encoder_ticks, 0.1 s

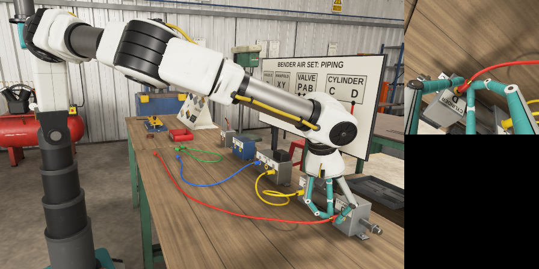R joints 63 77 -86 49 -69 52 58, 536 -720 46, 33 -2 -94, 5 100 0, 7, tips 0 -21 198, 3 2 199, -4 1 200. Torso joints 422. Camera -57 -1014 419, 54 80 -27, 83 -56 0
2766,2923,1068,2609,1266,2636,2707,7,0,-21,198,3,2,199,-4,1,200,422

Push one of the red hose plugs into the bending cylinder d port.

2768,2915,1070,2599,1266,2637,2704,21,0,-5,194,-19,-11,188,21,-12,187,422
